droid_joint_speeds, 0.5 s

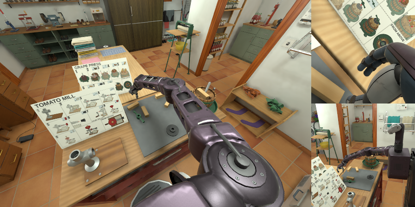R joints 77 29 -99 44 84 -35 14, 686 -232 963, -1 0 -100, 99 11 -1, 41, tips 13 12 105, 20 66 106, 5 66 105, -9 34 55, -18 33 50. Torso joints 782. Base. Camera 118 -46 1502, 56 -37 -74, -55 -83 0

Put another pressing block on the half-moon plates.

[0.03, 0.02, 0.00, 0.05, -0.02, -0.03, 0.03, 0.48, 0.000, 0.000, 0.000, 0.000, 0.000, 0.000, 0.000, 0.000, 0.000, 0.000, 0.000, 0.000, 0.000, 0.000, 0.000, -0.092, 0.000, 0.000, 0.000]
